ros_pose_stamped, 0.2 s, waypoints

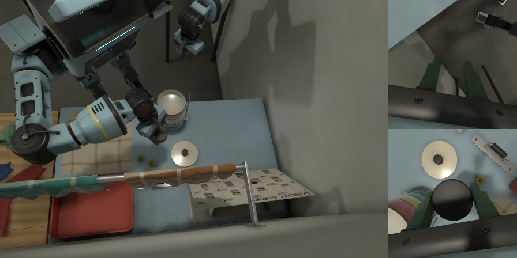R 508 -92 213, 34 10 -94, 25 -97 -1, 55. L 332 206 251, 0 0 -100, -99 -13 0, 34. Base. Camera 762 -284 1106, -20 32 -93, 69 72 10
right_pose: {position: {x: 0.5083, y: -0.0918, z: 0.2132}, orientation: {x: -0.976, y: -0.126, z: -0.177, w: 0.026}}
right_gripper: {position: 0.0554}
left_pose: {position: {x: 0.3320, y: 0.2059, z: 0.2512}, orientation: {x: -0.753, y: 0.659, z: 0.001, w: 0.002}}
left_gripper: {position: 0.0339}
base: {forward: 0.0000, left: 0.0000, turn_left: 0.000}

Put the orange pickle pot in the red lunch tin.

right_pose: {position: {x: 0.4898, y: -0.0576, z: 0.2385}, orientation: {x: -0.967, y: -0.185, z: -0.171, w: 0.039}}
right_gripper: {position: 0.0510}
left_pose: {position: {x: 0.3320, y: 0.2059, z: 0.2507}, orientation: {x: -0.753, y: 0.659, z: 0.000, w: 0.002}}
base: {forward: 0.0000, left: 0.0001, turn_left: 0.000}
